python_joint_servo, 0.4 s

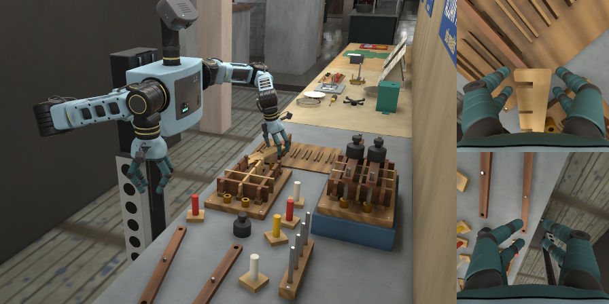R joints 89 116 -72 119 -81 105 -15, 272 -499 217, 0 0 -100, -94 -34 0, 28, tips 19 -22 131, 19 22 131, -19 22 131, -19 -22 131. L joints 74 62 -87 130 -116 92 26, 394 234 63, 18 18 -97, 74 -67 1, 69, tips 19 42 131, 19 -43 132, -19 -43 131, -19 43 131. Torso joints 684. Base. Camera 797 -1253 693, -36 85 -39, 92 39 0
right.servo_j([1.554, 2.017, -1.250, 2.078, -1.411, 1.829, -0.267])
right.gripper.move(0.028)
right.move_thumb(0.019, -0.022, 0.131)
right.move_index(0.019, 0.022, 0.131)
right.move_middle(-0.019, 0.022, 0.131)
right.move_ring(-0.019, -0.022, 0.131)
left.servo_j([1.295, 1.089, -1.527, 2.277, -2.031, 1.607, 0.458])
left.gripper.move(0.069)
left.move_thumb(0.019, 0.042, 0.131)
left.move_index(0.019, -0.043, 0.132)
left.move_middle(-0.019, -0.043, 0.131)
left.move_ring(-0.019, 0.043, 0.131)
torso.move(0.684)
base.move(0.000, 0.000, 0.000)

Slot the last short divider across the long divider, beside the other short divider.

left.gripper.move(0.038)
left.move_thumb(0.019, 0.032, 0.131)
left.move_index(0.019, -0.029, 0.131)
left.move_middle(-0.019, -0.029, 0.131)
left.move_ring(-0.019, 0.029, 0.131)
